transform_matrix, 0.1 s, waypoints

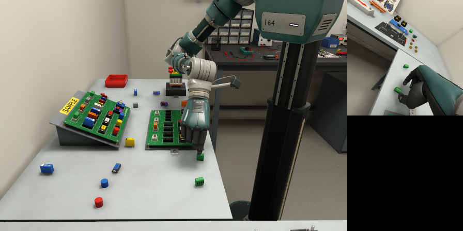R 399 -11 47, 0 0 -100, 77 64 0, 13, tips 14 27 124, 15 66 125, 6 44 74, -10 40 66, -21 39 60. Base. Camera 876 419 456, -59 -68 -44, -76 65 1
matrix: -0.644 0.765 -0.001 0.399 0.765 0.644 0.001 -0.011 0.001 0.000 -1.000 0.047; gripper: 0.013; thumb: 0.014 0.027 0.124; index: 0.015 0.066 0.125; middle: 0.006 0.044 0.074; ring: -0.010 0.040 0.066; little: -0.021 0.039 0.060
base: 0.000 0.000 0.000

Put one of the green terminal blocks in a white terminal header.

matrix: -0.648 0.762 0.001 0.399 0.762 0.648 0.007 -0.010 0.004 0.005 -1.000 0.045; thumb: 0.015 0.027 0.124; middle: 0.007 0.044 0.073
